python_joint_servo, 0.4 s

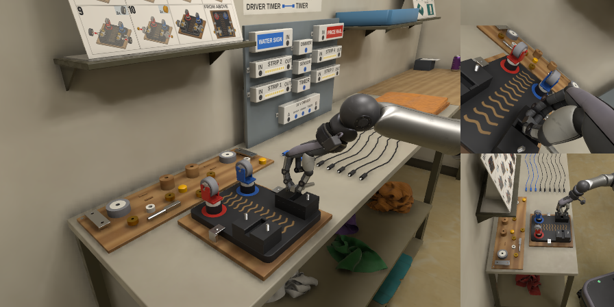R joints 119 113 75 133 -106 -71 47, 381 -335 85, 8 22 -97, 94 -34 0, 7, tips 12 30 104, 20 50 105, 5 50 105, -8 36 47. Torso joints 702. Base. Camera 250 250 426, 40 -82 -40, -91 -42 -5
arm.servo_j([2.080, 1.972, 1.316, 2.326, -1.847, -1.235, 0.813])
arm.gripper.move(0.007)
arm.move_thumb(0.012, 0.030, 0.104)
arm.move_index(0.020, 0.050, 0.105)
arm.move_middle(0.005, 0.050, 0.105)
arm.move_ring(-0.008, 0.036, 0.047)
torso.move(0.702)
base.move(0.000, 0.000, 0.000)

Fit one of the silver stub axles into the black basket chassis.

arm.servo_j([2.066, 1.976, 1.292, 2.322, -1.868, -1.213, 0.819])
arm.gripper.move(0.000)
arm.move_thumb(0.015, 0.051, 0.096)
arm.move_index(0.018, 0.039, 0.101)
arm.move_middle(0.004, 0.039, 0.100)
